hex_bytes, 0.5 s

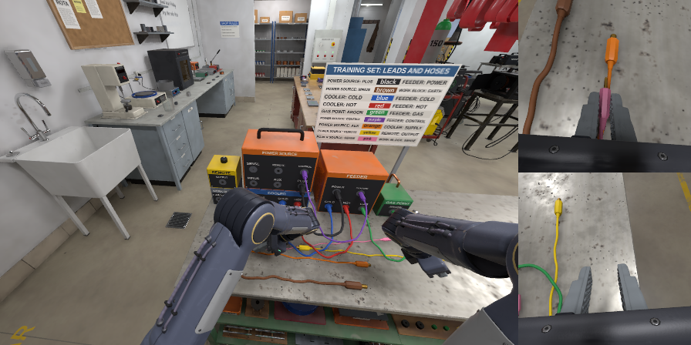R 502 534 275, 70 71 -6, -9 0 -100, 28. L -7 643 406, -70 71 4, 6 0 100, 12. Base. Camera 690, 0 59 81, 100 0 0

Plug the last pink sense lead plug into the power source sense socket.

6217976248617FC793C54B0753398C7F4731818FF6800800800
